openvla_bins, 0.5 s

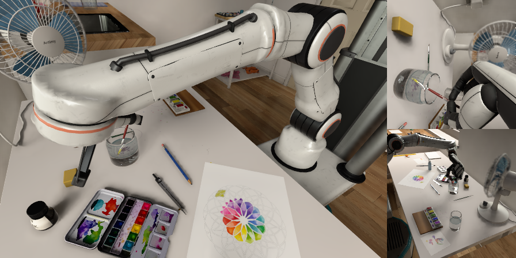R -169 -35 517, 35 9 93, -86 -36 36, 0, tips 24 56 155, 27 77 156, 9 64 89, -15 61 80, -31 58 73. Base. Camera 436, 7 -77 -63

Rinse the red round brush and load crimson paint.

121 134 132 128 128 128 0 128 128 128 128 128 128 128 128 128 128 128 128 128 128 128 128 128 128
